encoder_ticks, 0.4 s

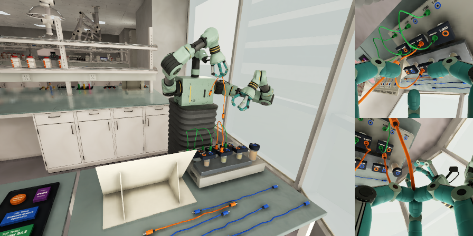R joints 118 19 -59 100 -97 117 153, 344 22 558, 3 41 -91, 7 91 42, 0, tips 0 -8 133, 7 4 133, -5 5 132. L joints 76 45 -43 120 -108 117 124, 396 130 365, -4 -54 -84, 6 84 -55, 40, tips 0 28 133, 24 -14 133, -25 -14 133. Torso joints 416. Base. Camera 1248 -634 658, -87 36 -33, 37 93 4
3394,2264,1371,3187,948,3385,3783,0,0,-8,133,7,4,133,-5,5,132,2913,2561,1554,3409,818,3377,3461,40,0,28,133,24,-14,133,-25,-14,133,416,0,0,2048

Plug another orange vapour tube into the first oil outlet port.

3406,2157,1358,3128,925,3344,3837,12,0,9,118,-15,-9,110,14,-8,110,2912,2560,1554,3409,818,3377,3462,40,0,28,133,24,-14,133,-25,-14,133,416,0,0,2048
